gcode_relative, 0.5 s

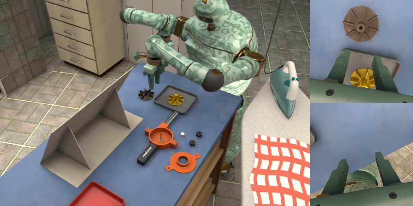R 402 -106 912, 1 0 -100, 3 -100 0, 48. L 544 8 902, 1 1 -100, -94 -34 -1, 40. Base. Camera 1200 868 1722, -46 -60 -66, -79 61 0

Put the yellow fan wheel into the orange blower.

T2 G91 G1 X-53.0 Y74.2 Z-0.6 A-0.1 B-0.1 C0.0 S42.5
